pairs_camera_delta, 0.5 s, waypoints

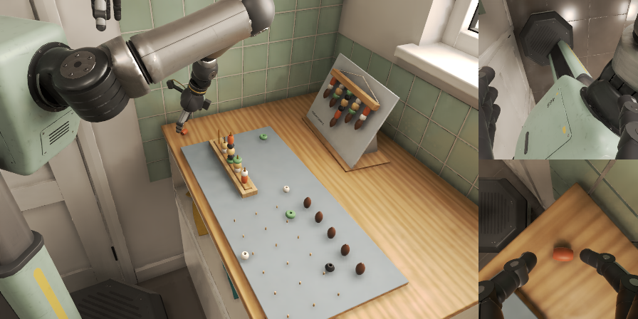R -191 -124 1234, -39 63 67, 26 -62 74, 47, tips 0 -33 145, 23 97 134, 0 31 146, -23 102 129. L -284 -299 764, -11 88 46, 23 47 -85, 126, tips 0 76 145, 23 -74 147, 0 -74 147, -23 -74 147. Camera 728, 1 -78 -63

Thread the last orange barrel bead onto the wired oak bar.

R: position x=-3 y=-2 z=+4 rotation rx=+0.9 ry=+5.6 rz=+7.4 thumb thumb_x=+0 thumb_y=+0 thumb_z=+0 index index_x=+0 index_y=+6 index_z=-6 middle middle_x=+0 middle_y=+0 middle_z=+0 ring ring_x=+0 ring_y=+0 ring_z=+0 | L: position x=+0 y=+0 z=+0
